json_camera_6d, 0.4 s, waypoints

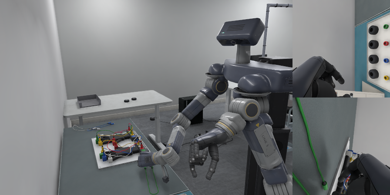R -7 365 1175, -4 33 94, -100 6 -6, 11, tips 16 28 125, 15 65 126, 6 44 74, -10 40 66, -22 39 60. L 163 223 622, -17 90 -39, 95 4 -32, 12, tips 15 -28 125, 15 -67 126, 6 -44 74, -10 -40 66, -22 -39 59. Base. Camera 1451, -4 -97 -25
{"right": {"position": [-0.007, 0.365, 1.175], "rotation": [0.079, 0.940, -0.330, -0.996, 0.062, -0.063], "gripper": 0.011, "thumb": [0.016, 0.028, 0.125], "index": [0.015, 0.065, 0.126], "middle": [0.006, 0.044, 0.074], "ring": [-0.010, 0.040, 0.066], "little": [-0.022, 0.039, 0.060]}, "left": {"position": [0.163, 0.223, 0.622], "rotation": [0.270, 0.427, 0.863, 0.947, 0.043, -0.318], "gripper": 0.012, "thumb": [0.015, -0.028, 0.125], "index": [0.015, -0.067, 0.126], "middle": [0.006, -0.044, 0.074], "ring": [-0.010, -0.040, 0.066], "little": [-0.022, -0.039, 0.059]}, "base": [0.000, 0.000, 0.000]}

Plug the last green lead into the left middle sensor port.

{"right": {"position": [-0.007, 0.398, 1.197], "rotation": [0.082, 0.940, -0.331, -0.993, 0.048, -0.109], "gripper": 0.009, "thumb": [0.015, 0.029, 0.125], "index": [0.015, 0.063, 0.126], "middle": [0.006, 0.044, 0.073], "ring": [-0.010, 0.040, 0.066], "little": [-0.021, 0.040, 0.060]}, "left": {"position": [0.163, 0.223, 0.622], "rotation": [0.270, 0.428, 0.862, 0.947, 0.043, -0.318], "gripper": 0.012, "thumb": [0.015, -0.028, 0.125], "index": [0.015, -0.067, 0.126], "middle": [0.006, -0.043, 0.074], "ring": [-0.010, -0.041, 0.066], "little": [-0.022, -0.039, 0.059]}, "base": [0.000, 0.000, 0.000]}
